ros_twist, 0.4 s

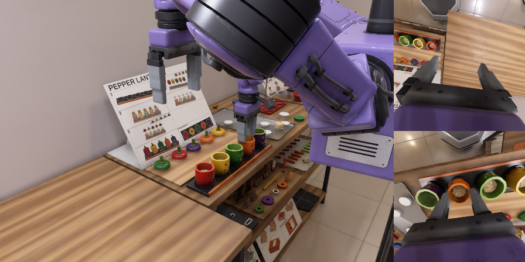R 390 -144 882, 0 0 -100, 13 99 0, 50. L 383 259 1153, 0 0 -100, 13 99 0, 94. Base. Camera 31 760 1341, 48 -77 -42, -86 -52 -2

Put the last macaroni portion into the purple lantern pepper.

right_twist: {linear: {x: -0.007, y: -0.056, z: 0.024}, angular: {x: 0.00, y: 0.00, z: 0.00}}
right_gripper: {position: 0.050}
left_twist: {linear: {x: 0.000, y: 0.000, z: 0.000}, angular: {x: 0.00, y: 0.00, z: 0.00}}
left_gripper: {position: 0.094}
cmd_vel: {linear: {x: 0.000, y: 0.000}, angular: {z: 0.000}}
